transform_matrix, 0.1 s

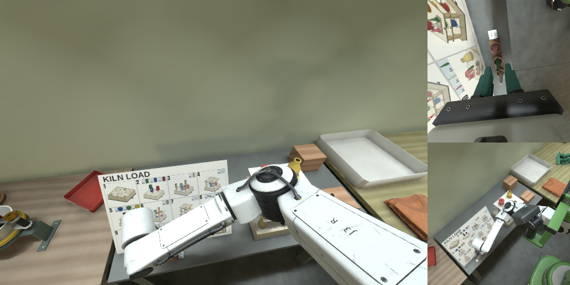R 727 298 841, -1 0 -100, -99 16 1, 27. Base. Camera 522 169 1486, 71 -23 -67, -31 -95 0
matrix: -0.155 -0.988 -0.006 0.727 -0.988 0.155 0.001 0.298 0.000 0.006 -1.000 0.841; gripper: 0.027
base: 0.000 0.000 0.000

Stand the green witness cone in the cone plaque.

matrix: -0.155 -0.988 -0.004 0.727 -0.988 0.155 0.001 0.298 0.000 0.004 -1.000 0.815
